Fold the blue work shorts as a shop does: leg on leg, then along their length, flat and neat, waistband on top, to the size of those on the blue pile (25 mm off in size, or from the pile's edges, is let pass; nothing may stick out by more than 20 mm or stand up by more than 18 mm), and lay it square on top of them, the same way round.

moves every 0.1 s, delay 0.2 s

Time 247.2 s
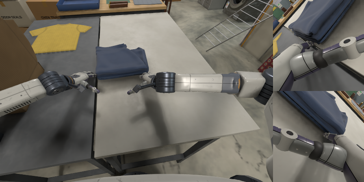C552 R513629353497599510471489595096t622501531i525634607m505639615r484633608l464619590e603570307 L435631357504599514473514405096t622498532i524367608m504361614r485366608l465382591e369574267 E497552

R512501507m499504496e509495495 L512501497i504500500
R513501507501500501500e508495495 L512500496i506500500
R512501508m498504496 L512500496501501500500
R511501508501499500500 L512501496i506499499
R510500508501499500500m500502499 L512500497i505498498
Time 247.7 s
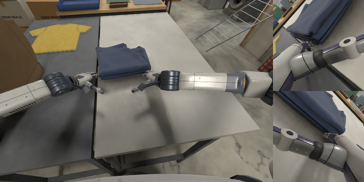C552 R517629356496599512470488595096t622501531i525634607m504640613r484633608l464619590e606568305 L439631356504599514474514405096t622498532i524368609m504361614r485366608l465382591e370576269 E497552

R510500508501499501500m502498503 L512500498i503498497
R511501508m504497503 L512500498i501497497
R511501508501499500500m505497503 L513500498i499497498
R510501508m502499501 L513500498i498502502
R510501508502499500500m499501499 L512500499501501500500i498503503
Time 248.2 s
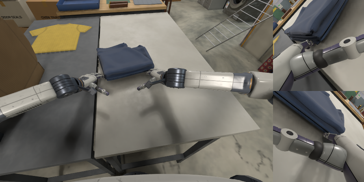C552 R524629361495599513469486594096t622501531i525634607m505638615r484633608l464619590e610567302 L446631354504599515474515405096t622498532i525368608m504361614r485366608l465382591e372578271 E497552

R510501509m497502498 L512500499i501502501
R510501509501500501500m495504496 L512501498i504500500
R510501510501500501500m494505496 L512501499500500500500i506497498
R510501510501499501500m494506495 L512501499i506497498e505502507
R509501510m497506495 L512501499i506497498e505501507
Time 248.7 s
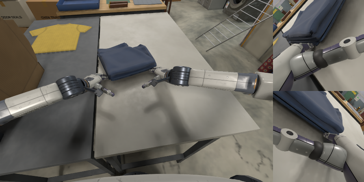C552 R529630365495599515468484593096t622501531i525634607m503638615r484633608l464619590e612567300 L452631353504599516473517405096t622498532i523370611m504361614r485366608l465382591e375581274 E497552

R509500509501499500500m503506496 L511500500i505497497
R509500510502499500500m507504497 L512501499501501500500i502497497
R509500510m507502499 L512500499i500497497
R508501510m507498502 L512500500i498497497
R508501510501499501500m506495504 L512500501i497497497
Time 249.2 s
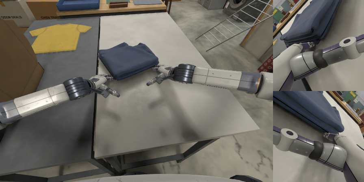C552 R534630371494598517466482592096t622501531i525634607m503642612r484633608l464619590e614567298 L458632353505598517473517405096t622498532i526368609m504361614r485366608l465382591e378583277 E497552

R508502510501499501500m503493505 L512501501i499497497
R509502511m499496502 L512501501i502497497m501500500
R508501511501499500500m496501499e500496501 L512501501500500500500i505497498m502500500
R508501511502499500500m496503498e500496501 L512501501i506497498m504500500
R506501508i501503497m497503498 L510501501500501500500i506497498m504500500
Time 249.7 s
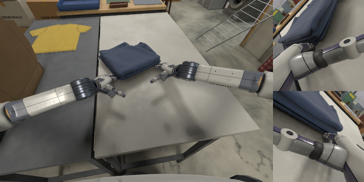C552 R538631376493598518466480592096t622501531i525634607m508636617r484633608l464619590e615566298 L464632353505598517473518405096t622498532i522369610m503360614r485366608l465382591e382586281 E497552

R504501506 L507501502i506497497
Ri502503497 L504500501m500501501
Li502497497m498502501
Li499497497m496503502
R500500500i502503497 Li496497497m497501500
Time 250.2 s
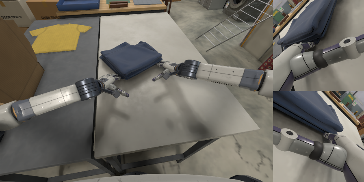C552 R540631380493598520465479591096t622501532i524634607m504639614r484633608l464619590e615565298 L468632353505598518474518405096t622498532i527369610m506360613r485366608l465382591e384587283 E497552

R500500501 L501500501i495497497m499499500
R502501503i501503497 L503500501i498497497m501498499
R503501506501499501500i500503497 L505500501501500500500i500497497m502498499
R506501510i499503497 L509501502i502497497m504496497
R508501513501499500500i498503497 L513501502m505495496
R509501514501499500500i497503497 L515500503m506494494
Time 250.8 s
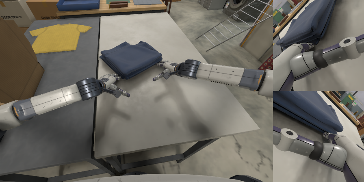C552 R541631380492598520465478591096t622501532i526634607m504639614r484633608l464619590e615565298 L469632353505598518473518405096t622498532i523369610m502362615r485366608l465382591e385588284 E497552

R508501514 L515500503m506494494e511502510
R509501514501500501500i500503497 L515501504m504497497e511501510
R508501515502499501500i503503497 L514501504501500500500m500502502e511502509
R508501515i505503498 L514501504m497503503
R507501514501499500500i507503498 L514501504m494503503
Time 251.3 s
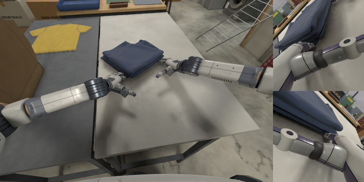C552 R545632388491597522464476590096t622501532i522635606m504639614r484633608l464619590e614564299 L476632355505598518473519406096t622498532i524369610m507357610r485366608l465382591e391590288 E497552

R507501514501499500500 L514501504500501500500m495503503
R507501515502499501500i503501499 L514501505i501497497m497503503
R506500515i499502498 L514501505i503497497m502504503
R506501515i496503497 L514501505500500500500i504497497m506505504
R506501515502499500500i494503497 L513502505i505497497m507506504
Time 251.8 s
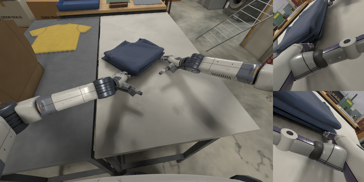C552 R549632396489596524462474589096t622501532i529635606m504639614r484633608l464619590e612563301 L484632357506598520474521406096t622498532i523370610m500359613r485366608l465382591e397591292 E497552

R506501515i494503497e492493507 L513502505500501500500m506506504
R505501515502499501500i495503497 L513502505i500497497m506506503
R505501516i499503497 L513502506i497497497m505505503
R505502516501499501500i504502498 L513503506
R505501516i506502499e485491511 L513503506499501500500
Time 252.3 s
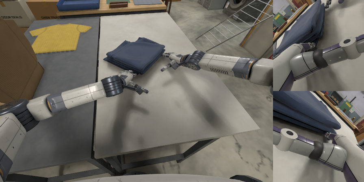C552 R552633404488596527461471587096t622501532i520636605m504639614r484633608l464619590e607561306 L490632360506597521474522406096t622498532i528371611m504362615r485366608l465382591e403593295 E497552

R504500517502499500500i506500500e489504507 L512502506
R503500517i506498502e494517501 L512502506500501500500
R504501516502499501500i506501499e495523500 L513502506
R504502516i505503498e493525500 L513503507
R503502516502499500500i503503497 L512502507
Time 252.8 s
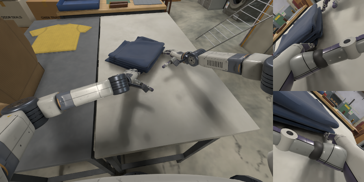C552 R555633412487595528461469586096t622501532i525634607m504639614r484633608l464619590e601561310 L497632363506597522474523406096t622498532i524371611m505363616r485366608l465382591e410594298 E497552

R502502516502499500500i500503497 L511502507
R502501516i496500500 L512502507
R502501516501499500500i494498501 L511503508
R502501516502499501500i494496503 L511503508500500500500
R502503516502499501500 L510503508e511497506
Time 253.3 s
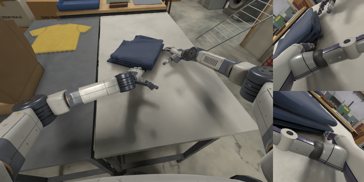C552 R556634421486594530460467585096t622501532i526634607m504639614r484633608l464619590e595572311 L503632367507597523474524406096t622498532i524371611m506363615r485366608l465382591e416594301 E497552

R501503513501499500500i501499501 L509503507m502501500
R500503509i505500500 L506503506m501501501
R500502505i506500501
Ri506498502
Ri506498502 L501502502
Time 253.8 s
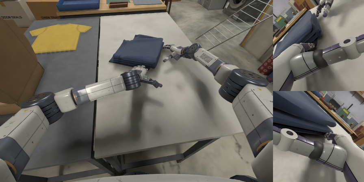C552 R557634428484593532459464584096t622501532i521632608m504639614r484633608l464619590e583578315 L508632371507597524475525407096t622498532i524371611m506365616r485366608l465382591e421594303 E497552

Ri506498501
Ri505499501
Ri503501499
Ri501501499 L499502500
R502501499i499503497 L497501495
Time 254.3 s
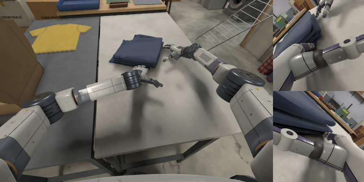C552 R557634428484593532459464584096t622501532i527632609m504639614r484633608l464619590e582578315 L508632371507597524475525407096t622498532i524371611m505364616r485366608l465382591e421594304 E497552

R505500497i497503497 L494499488
R507498494i495503497 L483497487499501501500m501502501
R505497490i498503497 L470495491500501501500
R503497489i501503497 L462495498
R501499491 L462497504500502501500e467489490
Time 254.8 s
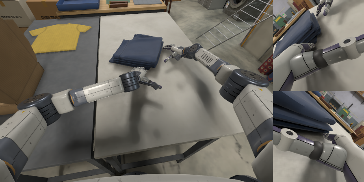C552 R558634427484593532459464584096t622501532i525632609m504639614r484633608l464619590e586578313 L506632367507597523474524407096t622498532i524371611m507365617r485366608l465382591e417594301 E497552

R500499493499499500500 L462498508e470487490
R499500494 L462498510500501501500e472488489
R499499493i501503497 L463498510500501501500e474489489
R499499493 L462499511e476489489
R499499493 L463499511500501501500
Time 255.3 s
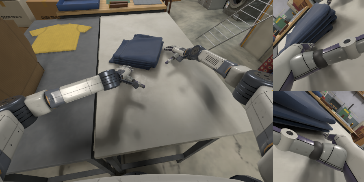C552 R559633422484594531458465584096t622501532i524632609m504639614r484633608l464619590e594576310 L485630368505597524471524407096t622498532i524371611m507365617r485366608l465382591e400589296 E497552

R498499493499499500500 L463499512
R499499492i500503497 L463499512501502501500
R499499492499500499500 L462500512
R498499492 L463501511502502500500
R498499492499500500500 L463501510502503500500
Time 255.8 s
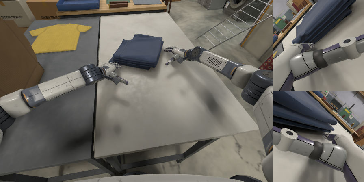C552 R558633418484594531457466584096t622501532i525632609m504639614r484633608l464619590e599573308 L465630375504597524468524408096t622498532i524371611m507365617r485366608l465382591e389584289 E497552

R497500491498500500500e506488499 L463502511501503501500e485486491
R497499491 L465502514501503501500e489486494
R497498490499500499500 L471502521502503500500e496489500
R496499488498500499500 L477503527502503500500
R496499488 L488503533502503500500
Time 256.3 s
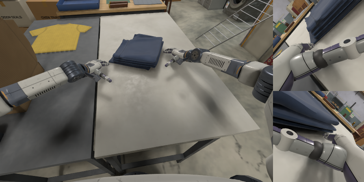C552 R557632414485595529457468584096t622501532i524632609m504639614r484633608l464619590e602568308 L445630381505596527463527411096t622498532i524371611m507365617r485366608l465382591e381578284 E497552

R497499489498500499500 L498505536502503500500
R497499489 L504505538
R496498490 L506504538502502500500
R496499491499500500500 L508504537
R495500493498500499500 L509504537501501500500
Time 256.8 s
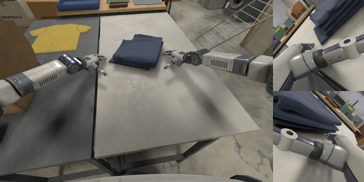C552 R555632408487596526457471585096t622501532i524632609m504639614r484633608l464619590e605560307 L440632396506595529459529414096t622498532i524370611m507365617r485366608l465382591e388575293 E497552

R494500494e502500498 L512504537501501500500
R494500495e503502497 L514504536
R496501496 L514504528
R497499498 L512503519
L507502510
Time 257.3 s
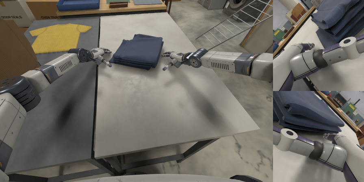C552 R553632403488596524457473586096t622501532i524632609m504639614r484633608l464619590e606557307 L445634418508595531457531415096t622498532i524370611m507365617r485366608l465382591e411578307 E497552

hold
hold
L500501500
hold
hold
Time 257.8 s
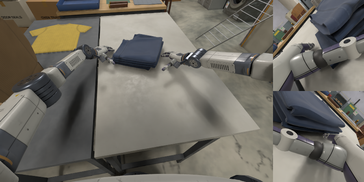C552 R552631403488596525457473586096t622501532i524632609m504639614r484633608l464619590e606557307 L449635424507595531457531415096t622498532i524370611m507365617r485366608l465382591e422579310 E497552

R499500500 L501500500
L502500500
R498500500 L504499500
R498500500 L506499500
R497499499 L506499500
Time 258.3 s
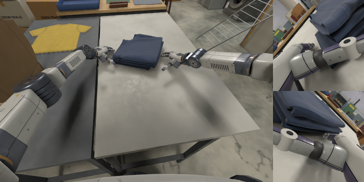C552 R552631403488596525457473586096t622501532i524632609m504639614r484633608l464619590e606557307 L449635424507595531457531415096t622498532i524370611m507365617r485366608l465382591e422579310 E497552

R497499499 L505499500
R496499500 L505499500
R496499500 L505500499
R495500500 L504500499
R494500500 L502500500
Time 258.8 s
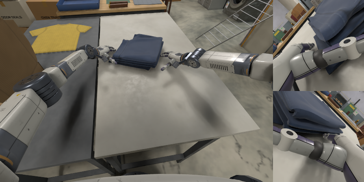C552 R550631403488596524457473586096t622501532i524632609m504639614r484633608l464619590e606557307 L451635424507595531457531415096t622498532i524370611m507365617r485366608l465382591e423578311 E497552

R493500500i502503498
R493500501i505503498 L501500500i502497497
R492500502500499500500i506503498 Li503497497
R492500502i506503498 Li505497498
R492500502i506502498 Li506497498
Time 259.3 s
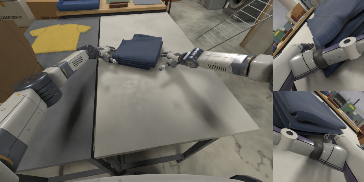C552 R548631403488596525457472586096t622501532i522631610m504639614r484633608l464619590e605559307 L453635424507595531457531415096t622498532i523370611m507365617r485366608l465382591e423578311 E497552

R492500502 Li506497498
R492500501i506503497 L502500499i506497498
R491500501i504503497
R491500501
R491500501 Li504497497
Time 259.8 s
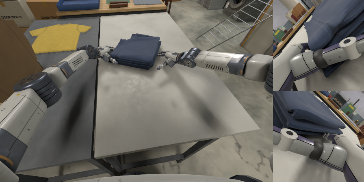C552 R545631404487596525457472586096t622501532i525631610m504639614r484633608l464619590e603559308 L452635423507595531458531415096t622498532i525369610m507365617r485366608l465382591e423578311 E497552

R492501501 Li503497497
R491501501
R492501501i503503498 Li503497497
R493501500
Li504497497
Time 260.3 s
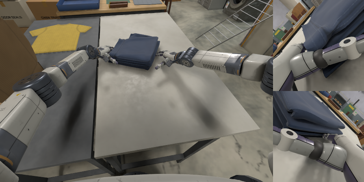C552 R543631405487596525457472586096t622501532i525630611m504639614r484633608l464619590e602560309 L452635424507595531458531415096t622498532i525369610m507365617r485366608l465382591e422578311 E497552

Li505497498
Li506497498
Ri503501499
R497501499 L503500500
R504500497 L498499501i506497498
R511499495 L492498501
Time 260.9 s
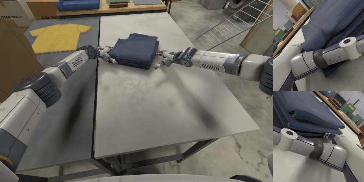C552 R542631405487596525458472586096t622501532i523631610m504639614r484633608l464619590e601561310 L452635423507595531458531415096t622498532i524369610m507365617r485366608l465382591e422578311 E497552

R514494495 L482496495
R512489496 L475494485i499497497e459495488
R507484498 L474494475i496500500
R503482499e504485498 L479495469
R502483500 L485496466i497501501
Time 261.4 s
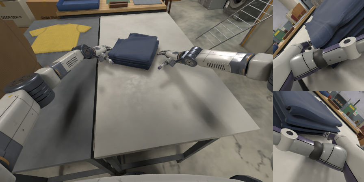C552 R546630404487596525457472586096t622501532i526632609m504639614r484633608l464619590e604558307 L447633422507595531457531415096t622498532i529367608m507365617r485366608l465382591e414577308 E497552

R502483500 L489496464i499501501
R500484500501501500500 L491496463499499499500
R497483501502502501500 L492496463498497499500
R493484501502502501500 L494497463498497499500
R491486502502501501500 L497497463498497499500
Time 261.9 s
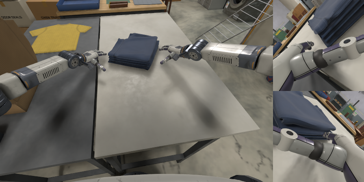C552 R548620403488596525457472586096t622501532i526632609m504639614r484633608l464619590e607552306 L438631403507595531458531415096t622498532i525367608m507365617r485366608l465382591e390572295 E497552

R489490503503501501500 L502498464498497499500
R488493503503502502500 L509499467498496499500
R487497503502502502500 L520500473498496499500e494506490
R486498503502502501500 L529500480498496499500
R487500503502502501500 L534500485497497499500
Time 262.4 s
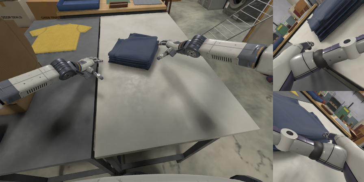C552 R543613405486594530460467586096t622501532i526632609m504639614r484633608l464619590e607553306 L437629384507595529464530412096t622498532i525367608m507365617r485366608l465382591e378575282 E497552

R489499503502501501500 L535501487497497499500
R490500502502501500500 L536500488
R489500502502501500500 L537501488498498500500
R490501502 L536500491499497500500
R492501502 L536501491499497499500e519510514
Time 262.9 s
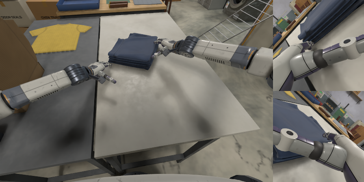C552 R536612406486593534463463585096t622501532i526632609m504639614r484633608l464619590e604557308 L455629375507596526470527409096t622498532i525367608m507365617r485366608l465382591e382580285 E497552

R493501502 L537502492499498499500e521509515
R494502501 L536501494499499500500e523508516
R495502501 L530501496499499500500
L521501498
R499501500 L511501499500499500500
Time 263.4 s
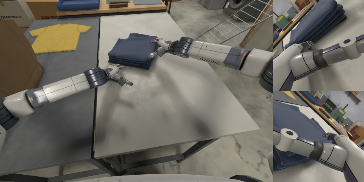C552 R532613407486593535464462585096t622501532i526632609m504639614r484633608l464619590e602559310 L474630370506597524474525407096t622498532i525367608m507365617r485366608l465382591e393585292 E497552

hold
L500500500
hold
R500500500 L500500500
R498501499
R497502498
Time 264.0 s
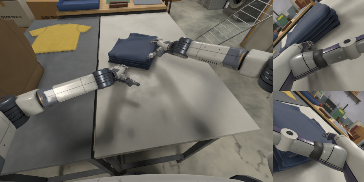C552 R531613407486593535464462585096t622501532i526632609m504639614r484633608l464619590e601559310 L480630370506597524475525406096t622498532i525367608m507365617r485366608l465382591e397587295 E497552

R495504497
R494506497
R493507497
R494507497
R495508497e498502501
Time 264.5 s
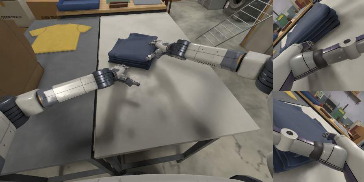C552 R529615406486593535464462585096t622501532i526632609m504639614r484633608l464619590e601561310 L480630370506597524475525406096t622498532i525367608m507365617r485366608l465382591e397587295 E497552

R497509498e498502501
R498509499e498506500
R499511499
R500510500
R500510500
